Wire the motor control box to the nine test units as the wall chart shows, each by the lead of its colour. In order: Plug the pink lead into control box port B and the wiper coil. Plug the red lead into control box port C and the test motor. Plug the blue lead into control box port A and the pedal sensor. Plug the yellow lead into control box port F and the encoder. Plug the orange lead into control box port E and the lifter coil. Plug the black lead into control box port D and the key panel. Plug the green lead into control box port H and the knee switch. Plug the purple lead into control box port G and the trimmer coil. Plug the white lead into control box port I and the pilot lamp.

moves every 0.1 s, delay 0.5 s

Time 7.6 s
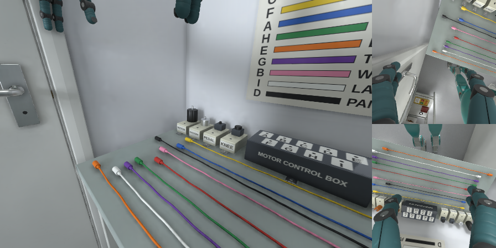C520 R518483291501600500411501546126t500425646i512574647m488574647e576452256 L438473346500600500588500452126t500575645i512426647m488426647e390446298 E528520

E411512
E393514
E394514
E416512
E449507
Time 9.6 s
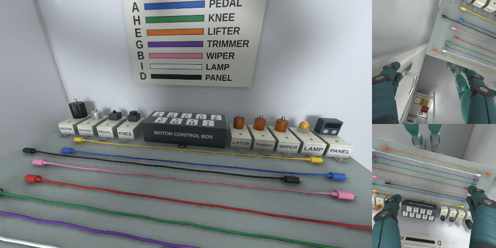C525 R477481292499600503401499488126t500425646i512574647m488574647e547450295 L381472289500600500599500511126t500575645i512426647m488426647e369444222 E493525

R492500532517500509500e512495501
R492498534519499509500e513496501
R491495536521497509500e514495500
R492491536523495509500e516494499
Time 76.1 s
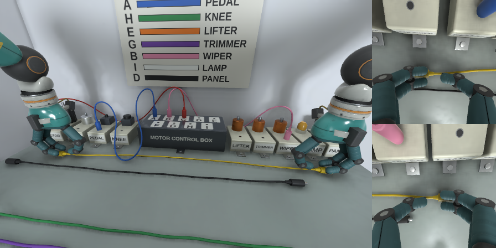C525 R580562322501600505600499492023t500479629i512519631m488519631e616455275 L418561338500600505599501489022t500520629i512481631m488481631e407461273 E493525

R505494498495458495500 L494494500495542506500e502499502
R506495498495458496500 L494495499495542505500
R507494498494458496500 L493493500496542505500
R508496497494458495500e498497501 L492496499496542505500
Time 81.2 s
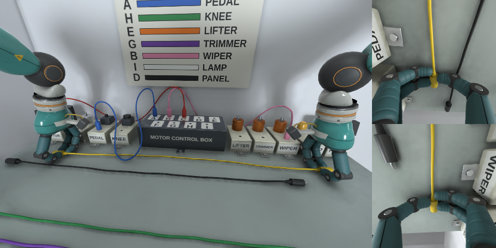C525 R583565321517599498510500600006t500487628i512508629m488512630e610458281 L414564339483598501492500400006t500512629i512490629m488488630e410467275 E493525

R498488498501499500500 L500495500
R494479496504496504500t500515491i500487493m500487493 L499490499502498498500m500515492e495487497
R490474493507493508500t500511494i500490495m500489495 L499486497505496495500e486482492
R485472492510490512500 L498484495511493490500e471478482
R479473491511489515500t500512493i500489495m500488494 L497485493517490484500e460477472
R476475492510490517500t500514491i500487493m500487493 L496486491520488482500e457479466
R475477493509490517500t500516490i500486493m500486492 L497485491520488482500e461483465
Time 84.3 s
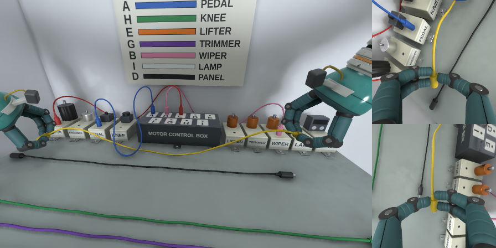C525 R559540323467591524491472595006t500486629i512508631m488511631e624448264 L409549341518586548530542414006t500512629i512490629m488488630e383457253 E493525

R498500506 L497499506500500500500 B494498500
R498501504
L499500502
hold
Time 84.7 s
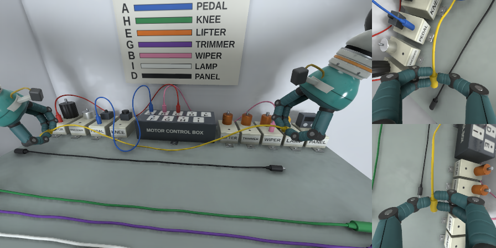C525 R557540328467591524490472595006t500486629i512508631m488511631e621449268 L406549345518586548530542414006t500512629i512490629m488488630e383460255 E493525

R500500500 L500501500
hold
hold
hold
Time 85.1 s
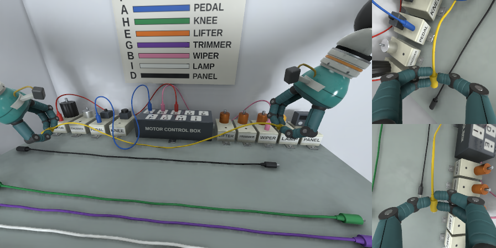C525 R555540331467591524490471595006t500486629i512508631m488511631e620450270 L405549348517586548530542414006t500512629i512490629m488488630e384461256 E493525

hold
R495497499501499503500 L499498498503498497500
R489493498501498508500 L498494495507496494500
R481487498501498514500 L495490492513493491500
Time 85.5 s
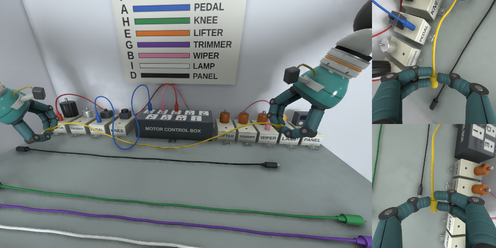C525 R555540331467591524491471595006t500486630i512508631m488511631e620449270 L405549348517586548530542414006t500512629i512490629m488488630e384461256 E493525

R473482500501499519500 L495487491517491488500
R464480502499502524500 L496482491521491485500
R456479504497506529500t500515491i500488493m500487493 L496478492523490483500
R450481507496512530500t500516490i500486492m500486492 L496479501522490483500
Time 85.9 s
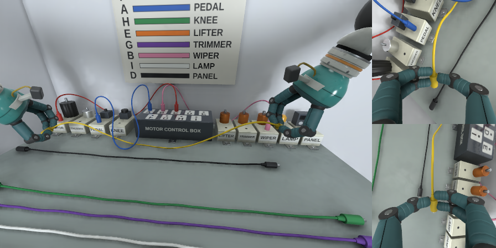C525 R553538330462589524491470595006t500486630i512508631m488511631e621450269 L405548347519583553534545417006t500512629i512490629m488488630e382460253 E493525

R447485511494518529500t500518488i500485491m500485491 L496485512519491484500
R447492513494521525500 L498494519515493485500
R450498514495522521500 L501500522512494486500
R451499515497524518500m500484491e451481537 L503503523509494486500
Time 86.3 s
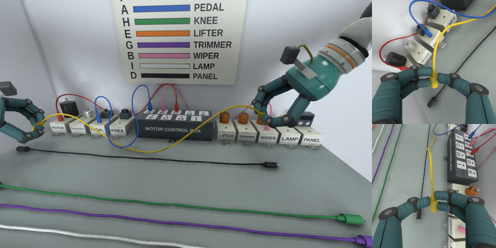C525 R537530331435572525504471595006t500486629i512508631m488511631e623456268 L403540344525559577555556439006t500512629i512490629m488488630e377454245 E493525

R451502518498527516500e439486540 L504505523507493484500
R451506522500530513500e430501539 L504506524505492481500
R448511526502532511500e421518535 L505509526503490478500
R447512529505534509500 L505506528503488476500
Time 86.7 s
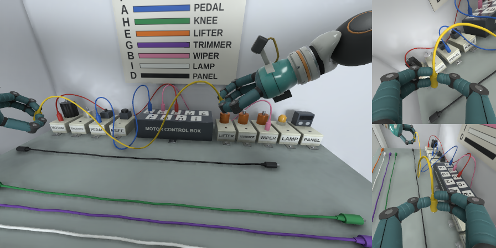C525 R515525337423548542540487591006t500487629i512508631m488511631e614459278 L402536351525534591574553459006t500512629i512490629m488488630e376463246 E493525

R450514531508532507500 L506507525502487475500
R455515532509530505500 L505508523500487476500
R464513534509525503500 L504506522500491484500
R474512535508519501500 L502505520500496493500
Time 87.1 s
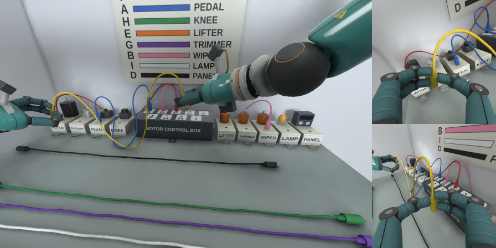C525 R497526345435535567571499570005t500487629i512508631m488511631e594457290 L403538360523522595588536471006t500512629i512490629m488488630e380471251 E493525

R485510532506512501500 L502504516
R492507525 L502502511
R497503515 L501501506
hold
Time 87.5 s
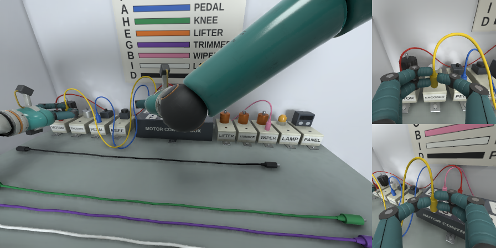C525 R476532362472519594596501528005t500487629i512508631m488511631e551477296 L406541373511514598599501489006t500512629i512490629m488488630e389484259 E493525

R499500501t500514491i500488493m500487493
Rt500513492m500488493 L500500500
hold
hold
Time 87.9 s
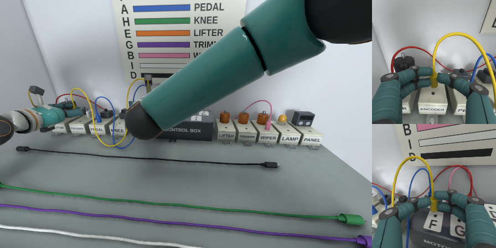C525 R472535372483514598598500517005t500487629i512508631m488511631e539485292 L406542378510514598599500490006t500512629i512490629m488488630e393487262 E493525

hold
hold
hold
hold
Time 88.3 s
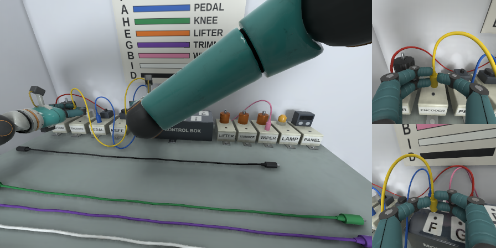C525 R472535373482514597598500518006t500487629i512508631m488511631e539485292 L406542378510514598599500490006t500512629i512490629m488488630e393487262 E493525

hold
hold
hold
hold
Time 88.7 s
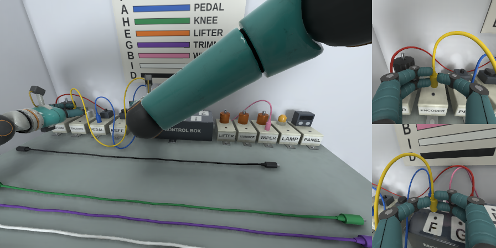C525 R472535373482514597598500518006t500487629i512508631m488511631e539485292 L406542378510514598599500490006t500512629i512490629m488488630e393487262 E493525

hold
hold
R501502499 L500502500499500504500
R501504498501500500500 L500504499499500507500
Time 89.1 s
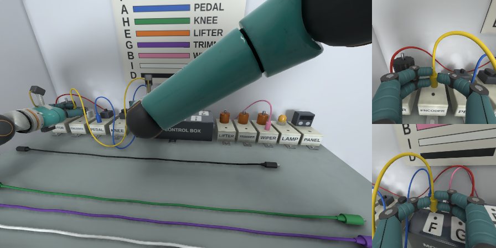C525 R472535373482514597598500518006t500487629i512508631m488511631e539485292 L406542378510514598599500490006t500512629i512490629m488488630e393487262 E493525

R501506498 L501506499499500505500
R501507499 L500507499
R501507500 L500507499
R500506500 L500506500
R500505500 L500505500
R500505500 L500505500
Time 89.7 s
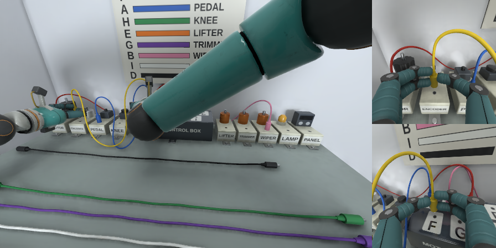C525 R472536372482513598598500518006t500487629i512508631m488511631e539486292 L406543378509515598599506490006t500512629i512490629m488488630e393487262 E493525

R500505500 L500505500
R500505500 L500505500
Rt500515490i500487492m500487492 L500505500
Rt500516489i500486491m500486491
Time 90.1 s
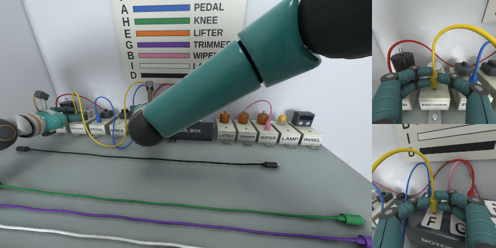C525 R472539372482513598598500518006t500487629i512508631m488511631e539488292 L406546377509516598599506490006t500512629i512490629m488488630e394489262 E493525

Rt500518488i500485490m500484490
hold
R500504500
R500507500 L500507500
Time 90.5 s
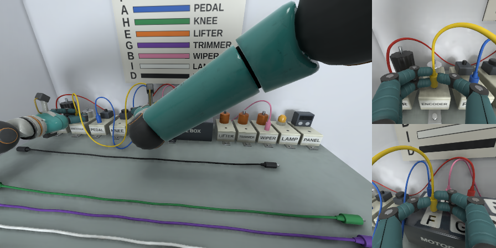C525 R472540372482513598598500518006t500486630i512508631m488511631e538490291 L406547378509515598599506490006t500513629i512490629m488488630e395490263 E493525

R499510501 L500510501
R499513501 L500513500
R500515501499500499500 L500515500
R500515501 L500515500
R500510500
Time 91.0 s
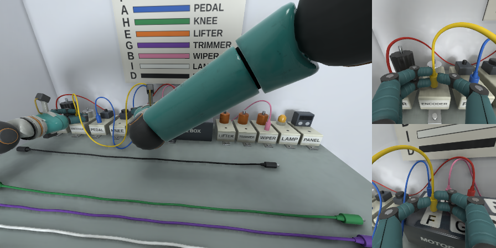C525 R472541373482512598598500518006t500487630i512508631m488511631e538490291 L406547378509515598599506490006t500513629i512490630m488488630e395491263 E493525

R500507500 L500507500
R500504501 L500503500
R500501501 L500501500
R500500501 L500499500
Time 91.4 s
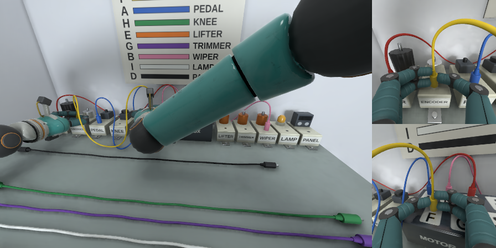C525 R472543373483512598598499518006t500487630i512508631m488511631e536493290 L406550379509515599599506490006t500513629i512490630m488488630e397494264 E493525

hold
R500500501
hold
hold
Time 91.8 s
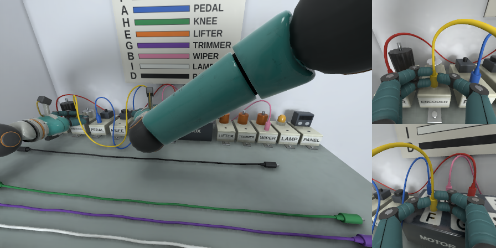C525 R472542373482513598598499518006t500487630i512508631m488511631e537492290 L406549378509516598599506490006t500513629i512490630m488488630e396492263 E493525

Rt500516490i500487492m500486492 L500500500t500485491i500511494m500514493
R500502500t500507495i500496496m500494496 L500501500t500494495i500503497m500506496
Rt500497499i500507499m500504499 Lt500504499i500494500m500496499
Rt500493500i500511500m500508499 Lt500507501i500491501m500493500
Rt500493500i500512500m500508499 Lt500508501i500491501m500492500
R501502499t500494501i500508501m500507500 L500502499t500507501
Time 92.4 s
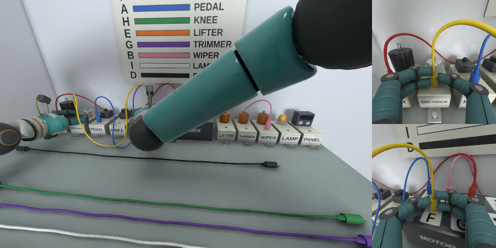C525 R472542372482513598598499518006t500487630i512508631m488511631e537491291 L406549378509516598599506490006t500513629i512490630m488488630e396491263 E493525

R502501492t500498500i500503500m500502500 L500503494t500502500i500498500m500497500
R504498483 L499501487e490492495
R506492472498498501500t500501500 L498496478m500501500e482485490
R509488464496494501500 L497491473499500500500
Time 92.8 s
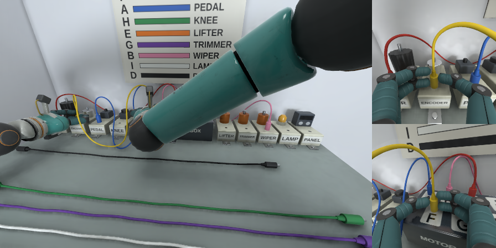C525 R472542373482513598598499518018t500481629i512516630m488517630e537491290 L406548378509515598599506490018t500518629i512483630m488483630e396492263 E493525

R514486463491488501500 L496488471494501499500
R519487463486482502500 L497486473488502499500
R523486462483477502500 L496483473484503499500
R528489457481472501500 L495483470480506500500
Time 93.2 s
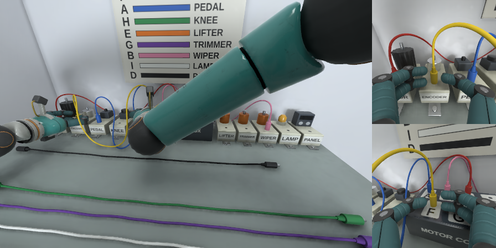C525 R473541365481514597598500519023t500479629i512520631m488519630e542487293 L406548373509516598599506490023t500521629i512481630m488480630e391488260 E493525

R533493453481469500500 L493483467477509501500
R538497451481469499500 L491484465476513503500
R540500451482469497500 L489487463477517507500
R542502451484470494500 L486490462478521511500
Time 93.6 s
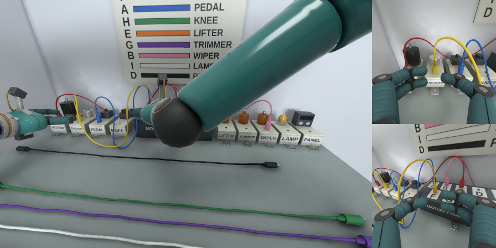C525 R481535349458530586591508541022t500480629i512520631m488519630e564472297 L404542360511530595599504487022t500520629i512481630m488481630e381473252 E493525

R542504453486472492500 L484493462479524514500
R541504456489475490500 L482496463481526517500
R540504460492478487500 L483499464484527519500
R538504464495481484500 L483501465486527521500
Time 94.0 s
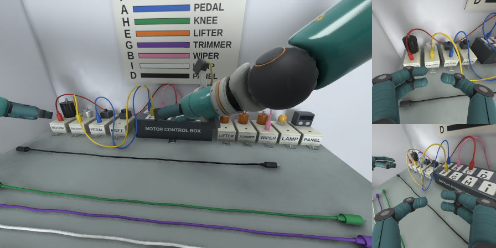C525 R495533328429549549565522572022t500480629i512520631m488519630e594458290 L401536345524560577595502468022t500520629i512481630m488481630e374456241 E493525

R537504466497483482500 L482503465486527522500
R537504468498485479500 L481505464487527523500
R534504471499487479500e477457495 L483506467489524521500e502490497
R527504477500490481500e481469496 L486506473492518516500e501492497
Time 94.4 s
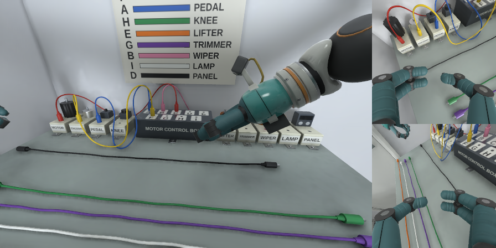C525 R510534310424563517543528586022t500480629i512520631m488519630e608451281 L395534330530581551579509439022t500520629i512481630m488481630e371453234 E493525

R523504482500493483500e490483497 L489506479494513512500e501495497
R521504485501494484500e494489497 L491506481494511511500
R521505485501494484500e496492498 L491506480494512511500
R525509478502493479500e487493503 L488511474493514512500
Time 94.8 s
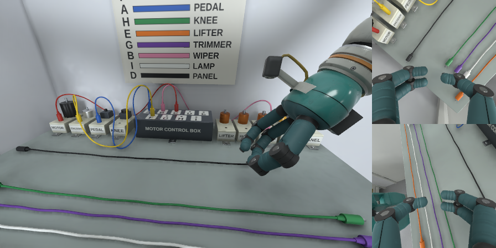C525 R526536295442581498528522593022t500480629i512520631m488519630e606434276 L388535314517595525544516412022t500520629i512481630m488481630e371450231 E493525

R530512472503492474500e480495508 L486513469493516513500
R531518470503492472500e480507517 L486520467492515512500
R528521472503493474500e483522523 L488521472493513509500
R521522478503495480500e486531524 L492521480494509506500
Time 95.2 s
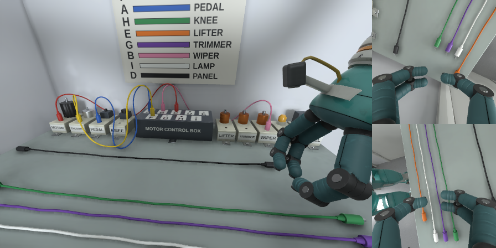C525 R537538285465594494521515597022t500480629i512520631m488519630e601425274 L382538303501599513520513403022t500520629i512481630m488481630e371447229 E493525

R512519486502496487500e489530520 L496516489496506503500
R506513492501498492500e492522514 L499512494
R502506497 L499505498499501501500
hold
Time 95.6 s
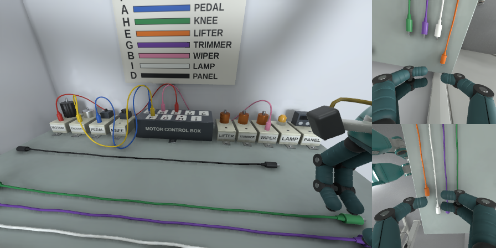C525 R550544275499600495514505599022t500480629i512520631m488519630e596424277 L376545291487599505498505400022t500520629i512481630m488481630e370447226 E493525

hold
R500501500 L501501500
R496506499e499510504 L504505500
R491511498e498520508 L508510500
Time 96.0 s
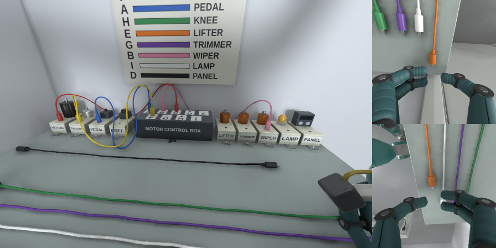C525 R555551269517599499510500600022t500480629i512520631m488519630e591436286 L374551286483599502491500400022t500520629i512481630m488481630e369448227 E493525

R488517498e491524512 L511516501500501500500
R487521499e485524513 L511520501
R490520499500499500500 L507518501
R495516499 L503514500
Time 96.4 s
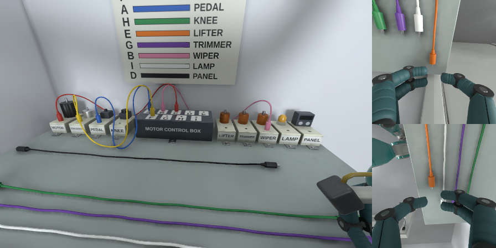C525 R555551269517599499510500600022t500480629i512520631m488519630e591437286 L375551287482598502491500400022t500520629i512481630m488481630e370449227 E493525

R499512499 L501511499
R500509500 L501509500
R500507500 L500507500
R500506500 L499506500
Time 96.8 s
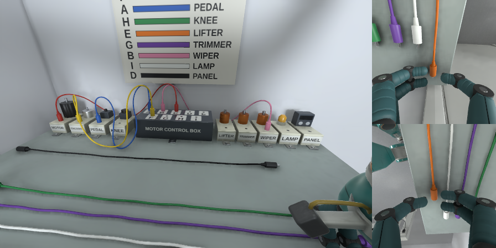C525 R550559268517598498510500600022t500480629i512520631m488519630e587446291 L379558287482598502490500401022t500520629i512481630m488481630e371451232 E493525

hold
R500502499 L500501500
R500502499i500500502 L500501500i500500501
R500502499499500500500
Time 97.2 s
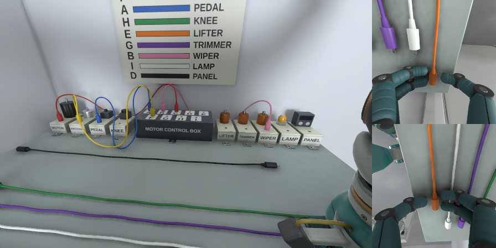C525 R549564268517598499509500600022t500480629i512520630m488519630e584452293 L380563287482598502490500401022t500520629i512481630m488481630e371454235 E493525

hold
Ri500500503
Li500499502
Rt500504500i500497502m500496500 Lt500496500i500503501m500504500
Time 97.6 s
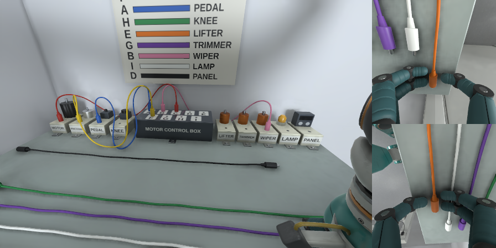C525 R549565269517598499509499600022t500480629i512519629m488519630e584453293 L379564287483598502490500401022t500520629i512481630m488481630e371454235 E493525

Lt500495500i500504501
R501501499t500504500i500496501m500496500 L499502500i500504501m500504500
Rt500503500m500496500 Lt500496500i500504501m500504500
Rt500503500i500496501m500496500 Lt500497500i500504501m500504500
Rt500503500i500496501m500496500 Lt500497500i500504501m500504500
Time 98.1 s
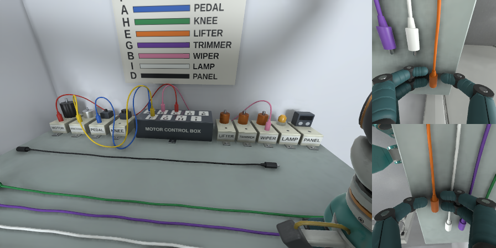C525 R549565269517599499509500600021t500481629i512519629m488519630e585453293 L379564287483598502490500401021t500520629i512482630m488482630e371454235 E493525

Rt500498500m500501500 Lt500502500i500504501m500499500
Ri500496501m500501500 Li500504501
Ri500496501 Lt500494497i500503499m500505498
Ri500496501 Lt500486492i500507496m500511495
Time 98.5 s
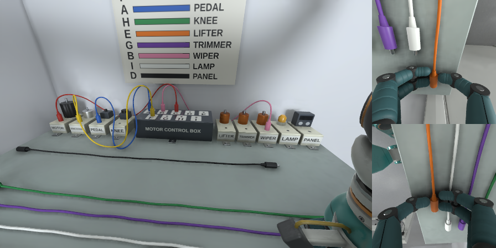C525 R549565269517599499509500600013t500485630i512516629m488514630e585453293 L379564287483598502490500401011t500515630i512487629m488486630e371454235 E493525

Ri500496501 Lt500482488i500510494m500515492
Ri500496501 Lt500483489i500512493m500514492
Ri500496501
Ri500496501
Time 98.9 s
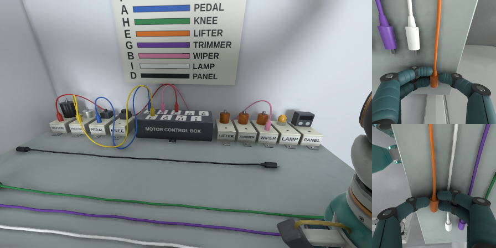C525 R549564269517599499509500600013t500484630i512513630m488514631e585453293 L379564287483598502490500401011t500516630i512490630m488486630e371454235 E493525

Ri500496501
Rt500505498i500498499m500497499 Lm500515493
Rt500512494i500493496m500492496
Rt500517490i500489493m500487493
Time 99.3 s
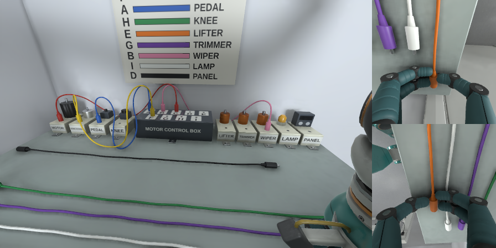C525 R549564269517599499509500600012t500483630i512510630m488514631e585453293 L379564287483598502490500401006t500512628i512490629m488488630e371454235 E493525

Rt500517489i500487492m500486492
hold
hold
R502494499i500486493e508498497 L503493499500501499500
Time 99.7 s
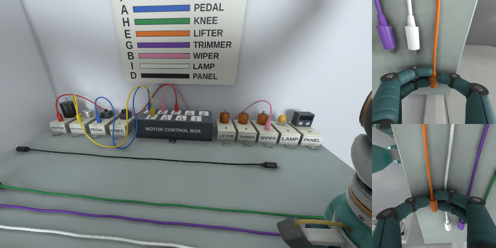C525 R549564269517599499509500600010t500484629i512508630m488514630e585453293 L379564287483598502490500401006t500512628i512490629m488488630e371454235 E493525

R506486499498499499500e515494494 L508485500501501498500
R514479501495495495500t500514491i500487493m500487493e514482492 L520477502504502495500
R524476503491491491500t500511494i500490495m500490495e515481489 L533476502506503491500
R534477504488489489500t500512493i500489494m500489495e523485486 L546475502508504487500
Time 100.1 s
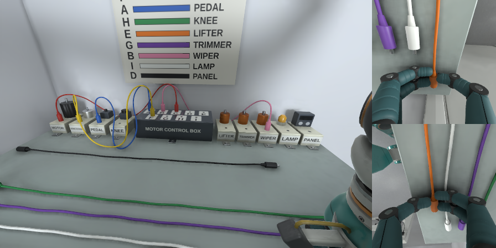C525 R549565269517599499509500600006t500487628i512508629m488513630e585453293 L379564287483598502490500401006t500512629i512490629m488488630e371454235 E493525

R543483503486487488500t500514492i500488493m500488494e529497485 L555479501509505484500
R547489503486487489500t500515491i500486492m500486493e533505483 L560481501509506482500
R548493503488488491500t500516490m500485492e533506481 L562483501509506481500
R548496504490489494500t500516489i500485491e535506477 L562486501508505479500
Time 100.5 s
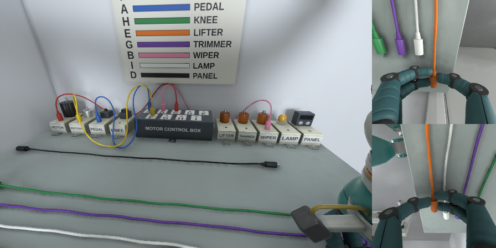C525 R554558269522597495504504600006t500487628i512508630m488513630e589449291 L385557287488599506487505401006t500512629i512490629m488488631e370452232 E493525

R547497507492491497500e536505473 L562488502507504479500
R541494518495495501500t500514492i500488493m500488493e529495472 L562487506507503479500
R530493529497498505500t500512493i500489494m500489494e518490478 L562487509506502478500
R506493540500501509500 L560487514504501478500
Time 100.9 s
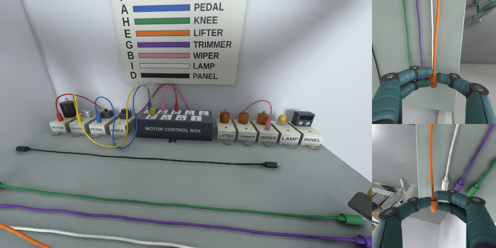C525 R575551270540590481487526596006t500487629i512508630m488512631e606447281 L413547288516597521482523404006t500512629i512490629m488488631e369448225 E493525

R485495545502504512500 L558487520503499478500
R472495546506508517500 L555486528502497478500
R467495543509512521500t500513492i500488493 L552486533501495478500
R467495541511515525500t500515491i500487492m500487493 L548487539500492479500
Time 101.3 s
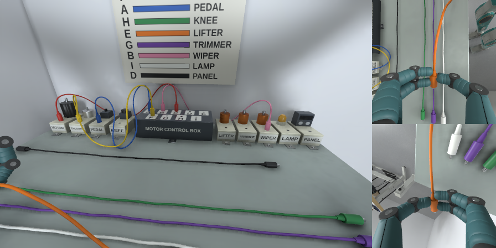C525 R592548278540589477478533592006t500487629i512508631m488512631e618445270 L441541290545584528488537408006t500512629i512490629m488488631e370450229 E493525

R467494539512518527500t500516490i500486492m500486492 L543488542499490480500
R470494537514520527500t500517489i500485491m500485491e513504486 L537490543499488482500
R472494534515521527500e513505485 L532492543499487483500
R474493532515521527500e513508486 L529494542499486484500
